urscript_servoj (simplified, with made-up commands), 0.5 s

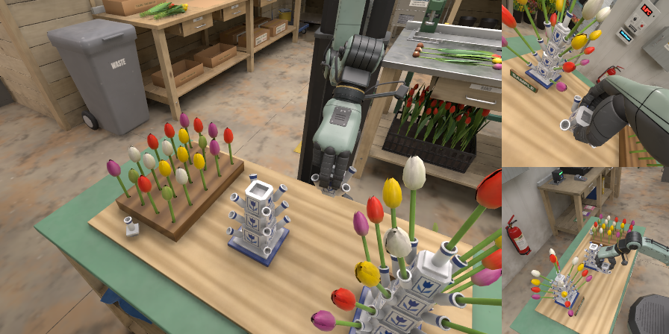R joints -14 -3 123 -11 -84 16, 531 89 1000, 1 0 -100, 100 -8 1, 39, tips 19 24 148, 31 81 150, 8 82 150, -13 51 67. Torso joints 785. Camera 1029 113 1431, -68 -32 -66, -41 91 -2
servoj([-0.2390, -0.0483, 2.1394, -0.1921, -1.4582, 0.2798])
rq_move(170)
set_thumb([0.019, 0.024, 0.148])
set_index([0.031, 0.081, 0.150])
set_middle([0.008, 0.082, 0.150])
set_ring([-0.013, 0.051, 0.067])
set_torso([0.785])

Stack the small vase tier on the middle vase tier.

servoj([-0.0447, 0.1687, 2.1099, -0.1030, -1.6238, 0.1102])
rq_move(202)
set_thumb([0.021, 0.042, 0.145])
set_index([0.030, 0.071, 0.148])
set_middle([0.008, 0.073, 0.147])
set_ring([-0.013, 0.051, 0.068])
